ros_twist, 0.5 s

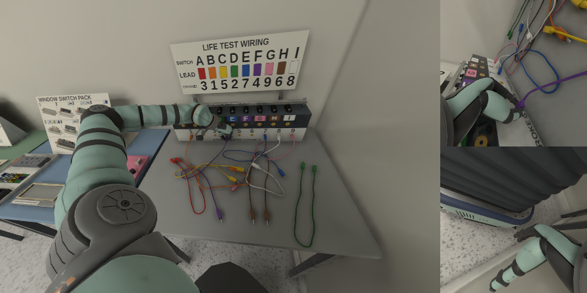R 57 -299 383, -21 -43 -88, 50 72 -47, 81, tips 13 -10 103, 18 89 104, 3 90 105. L 535 415 896, 29 22 -93, -59 80 1, 2, tips 14 -29 104, 14 -48 105, 6 -38 52. Base. Head 41 37. Camera 137 58 1348, 51 52 -68, 65 -76 -10

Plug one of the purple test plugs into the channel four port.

right_twist: {linear: {x: 0.000, y: 0.000, z: 0.000}, angular: {x: 0.00, y: 0.00, z: 0.00}}
right_gripper: {position: 0.081}
right_thumb: {thumb_x: 0.000, thumb_y: 0.000, thumb_z: 0.000}
right_index: {index_x: 0.000, index_y: 0.000, index_z: 0.000}
right_middle: {middle_x: 0.000, middle_y: 0.000, middle_z: 0.000}
left_twist: {linear: {x: 0.003, y: 0.007, z: 0.000}, angular: {x: 0.00, y: 0.00, z: -0.04}}
left_gripper: {position: 0.000}
left_thumb: {thumb_x: 0.008, thumb_y: -0.049, thumb_z: -0.036}
left_index: {index_x: 0.013, index_y: 0.044, index_z: -0.035}
left_middle: {middle_x: 0.000, middle_y: 0.002, middle_z: 0.002}
cmd_vel: {linear: {x: 0.000, y: 0.000}, angular: {z: 0.000}}
head: {pan: 0.00, tilt: 0.00}
